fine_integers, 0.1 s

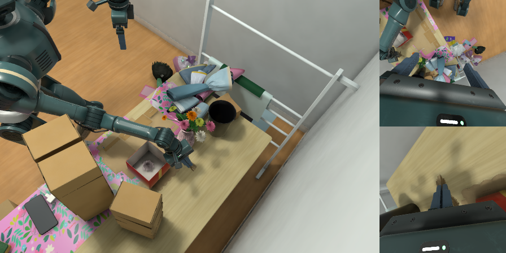R 649 -357 77, 48 -15 -86, -82 -43 -38, 2. L 416 -4 463, 0 0 -100, 0 100 0, 110. Camera 521 -829 1197, 11 50 -86, 99 -9 8
64944,-35674,7658,-24267,15931,-7587,237,41606,-373,46333,-13,-31407,31,11000

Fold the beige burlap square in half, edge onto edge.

64210,-35310,8062,-22805,17806,-7374,124,41608,-358,46299,-12,-31409,32,11000
